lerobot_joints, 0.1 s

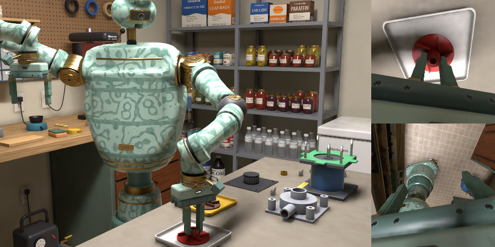R joints 145 54 -123 124 -93 101 -151, 362 -242 332, 0 0 -100, 0 -100 0, 110. L joints 71 37 -77 58 -133 94 34, 570 332 32, -1 -1 -100, 66 -75 0, 25. Torso joints 374. Base. Camera 1573 519 493, -96 -20 -18, -20 98 0
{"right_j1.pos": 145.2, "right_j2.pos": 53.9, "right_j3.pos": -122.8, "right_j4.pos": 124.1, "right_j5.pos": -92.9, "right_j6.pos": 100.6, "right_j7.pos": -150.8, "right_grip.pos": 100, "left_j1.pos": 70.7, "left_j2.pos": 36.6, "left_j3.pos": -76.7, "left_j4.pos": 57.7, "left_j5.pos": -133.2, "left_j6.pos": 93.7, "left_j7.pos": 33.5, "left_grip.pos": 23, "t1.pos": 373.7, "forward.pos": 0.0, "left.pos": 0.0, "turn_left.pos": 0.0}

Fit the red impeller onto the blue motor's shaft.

{"right_j1.pos": 145.2, "right_j2.pos": 53.9, "right_j3.pos": -122.8, "right_j4.pos": 124.1, "right_j5.pos": -93.0, "right_j6.pos": 100.6, "right_j7.pos": -150.8, "right_grip.pos": 100, "left_j1.pos": 71.3, "left_j2.pos": 37.1, "left_j3.pos": -76.8, "left_j4.pos": 58.4, "left_j5.pos": -133.2, "left_j6.pos": 94.6, "left_j7.pos": 33.5, "left_grip.pos": 13, "t1.pos": 373.7, "forward.pos": 0.1, "left.pos": -0.1, "turn_left.pos": 0.0}
